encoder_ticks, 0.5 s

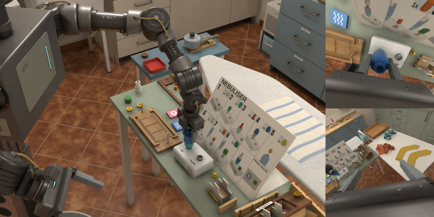R joints 31 106 -20 143 -41 -18 -52, 448 -424 471, 82 15 -56, 16 -99 -2, 110. L joints 90 14 -127 71 -54 11 16, 596 201 118, 0 0 -100, 71 -71 0, 45. Torso joints 916. Camera 705 -917 1213, -14 75 -65, 98 18 -1
2400,3257,1816,3676,1579,1849,1458,110,3067,2210,599,2855,1434,2173,2226,45,916

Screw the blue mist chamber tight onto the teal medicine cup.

2396,3254,1825,3674,1573,1850,1460,110,3063,2210,598,2852,1436,2173,1524,35,916
